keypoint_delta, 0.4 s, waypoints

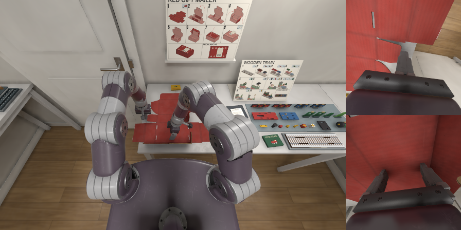R -6 792 377, -20 98 0, 1 0 -100, 88. L -190 777 483, -1 100 0, -100 -1 -1, 0. Base. Head 0 57. Camera 810, 0 84 54, 100 0 0

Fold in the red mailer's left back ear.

R500511500499500503499498494 L544459501501500501501500501 B500500500
